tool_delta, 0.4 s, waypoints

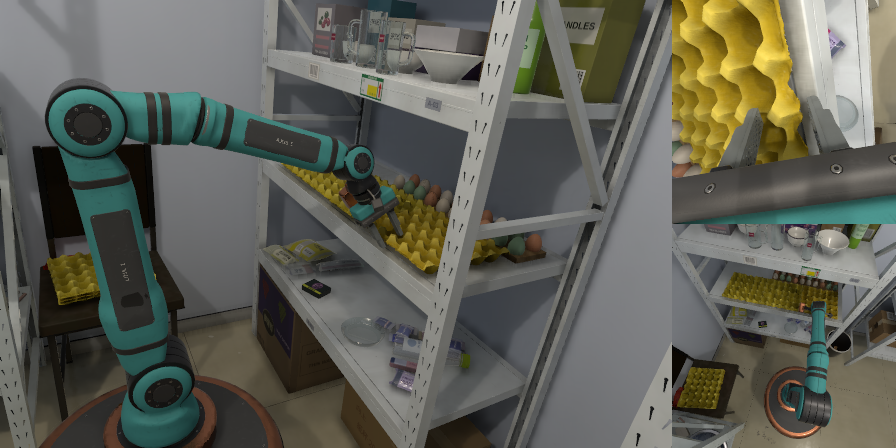R 188 469 1055, 54 84 6, -75 51 -41, 46. Base. Camera 1410, 4 39 92, 99 -10 0

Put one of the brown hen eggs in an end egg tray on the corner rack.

R499500484500500500500 B500500500
